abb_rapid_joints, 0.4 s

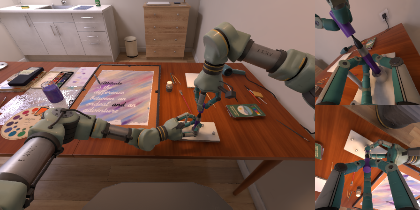R joints 95 35 -81 96 -129 126 112, 513 -173 941, 0 0 -100, 6 100 0, 12, tips 0 -15 146, 12 6 146, -12 7 145. L joints 73 16 -114 96 -58 -36 -120, 518 -168 839, 40 -92 -4, -92 -40 -1, 10, tips 0 20 146, 5 -8 143, -6 -8 142. Torso joints 267. Base. Head 0 42. Camera 110 -1 1309, 74 0 -67, 0 -100 0
T_ROB_R: MoveAbsJ [95.0,34.7,-81.4,96.5,-129.3,125.9,111.6], vmax, fine, tool0;
T_ROB_R: g_MoveTo 12.4;
T_ROB_R: Set_thumb [0.0,-15.0,145.5];
T_ROB_R: Set_index [12.1,5.9,145.7];
T_ROB_R: Set_middle [-12.4,6.7,145.4];
T_ROB_L: MoveAbsJ [73.5,16.4,-113.6,95.6,-57.6,-35.6,-120.5], vmax, fine, tool0;
T_ROB_L: g_MoveTo 10.1;
T_ROB_L: Set_thumb [0.0,20.1,146.3];
T_ROB_L: Set_index [5.2,-7.7,143.3];
T_ROB_L: Set_middle [-6.1,-7.6,142.2];
Set_torso [267.4];
Set_base [0.0,0.0,0.0];
Set_head [0.0,41.9];

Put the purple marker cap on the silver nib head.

T_ROB_R: MoveAbsJ [92.1,35.0,-81.4,97.3,-130.4,123.8,113.1], vmax, fine, tool0;
T_ROB_R: g_MoveTo 20.4;
T_ROB_R: Set_thumb [0.0,11.2,128.9];
T_ROB_R: Set_index [-18.0,-11.5,121.0];
T_ROB_R: Set_middle [17.3,-12.7,120.0];
T_ROB_L: g_MoveTo 0.0;
T_ROB_L: Set_thumb [1.0,-2.3,135.0];
T_ROB_L: Set_index [-10.7,7.4,129.4];
T_ROB_L: Set_middle [6.9,4.4,132.1];
Set_base [0.0,0.1,0.0];
